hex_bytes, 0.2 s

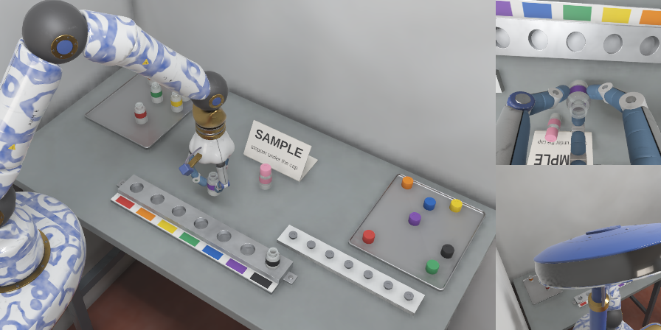R -78 1035 947, 0 100 0, -47 0 88, 24, tips 0 -20 146, 18 10 146, -17 10 146. Base. Camera 1134, 0 72 69, 100 0 0

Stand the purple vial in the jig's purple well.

7EF5AB81880180782FEF0800800800800800800800800800800800800
